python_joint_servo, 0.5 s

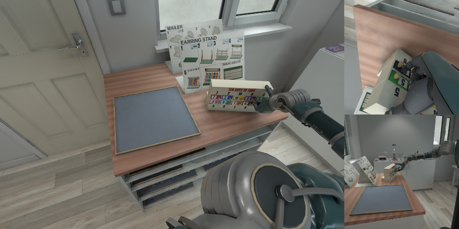R joints 106 142 -110 96 -116 39 18, 121 -769 933, 58 -80 -16, -9 13 -99, 58, tips 15 -5 124, 15 92 126, 6 44 74, -10 40 66, -21 39 60. Torso joints 700. Base. Head -50 48. Camera 98 -63 1421, 43 -51 -74, -77 -64 0
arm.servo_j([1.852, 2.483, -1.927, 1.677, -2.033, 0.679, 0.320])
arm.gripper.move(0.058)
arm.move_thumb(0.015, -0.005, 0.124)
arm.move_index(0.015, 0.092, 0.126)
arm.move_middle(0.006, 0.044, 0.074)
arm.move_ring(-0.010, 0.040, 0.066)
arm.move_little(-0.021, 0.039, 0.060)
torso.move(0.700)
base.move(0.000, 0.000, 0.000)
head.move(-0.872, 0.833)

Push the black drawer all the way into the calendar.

arm.servo_j([1.735, 2.454, -1.885, 1.691, -1.945, 0.700, 0.338])
arm.gripper.move(0.034)
arm.move_thumb(0.013, 0.019, 0.126)
arm.move_index(0.016, 0.095, 0.126)
